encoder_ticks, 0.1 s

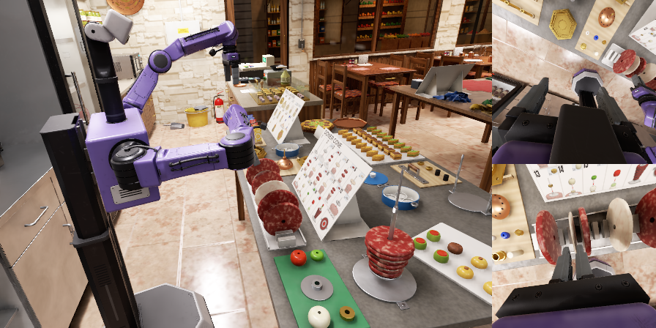R joints 94 22 89 97 39 110 54, 532 -28 181, 33 -9 -94, -25 -97 0, 13. L joints 145 11 8 44 32 -127 43, 577 318 457, 0 0 -100, 0 -100 0, 94. Torso joints 695. Base. Camera 85 -1065 693, 33 85 -42, 92 -39 -6
3122,2295,3065,3151,2487,3300,2662,13,3703,2170,2134,2549,2411,599,2534,94,695,0,0,2048

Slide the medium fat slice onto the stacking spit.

3110,2295,3060,3142,2482,3286,2663,13,3702,2170,2134,2548,2412,598,2534,94,695,0,0,2048
